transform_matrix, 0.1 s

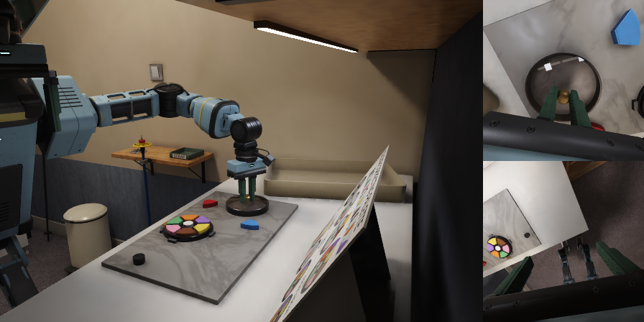R 464 27 1119, 0 0 -100, 0 -100 0, 110. L 449 607 825, 1 0 -100, -29 -96 0, 21. Base. Camera 1040 -140 1200, -61 75 -26, 78 63 -1
right matrix: 1.000 0.000 0.000 0.464 0.000 -1.000 0.000 0.027 0.000 0.000 -1.000 1.119; gripper: 0.110
left matrix: 0.956 -0.292 0.008 0.449 -0.292 -0.956 0.002 0.607 0.007 -0.004 -1.000 0.825; gripper: 0.021
base: 0.000 0.000 0.000

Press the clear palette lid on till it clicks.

left matrix: 0.956 -0.293 0.008 0.449 -0.293 -0.956 0.002 0.607 0.007 -0.004 -1.000 0.826; gripper: 0.011
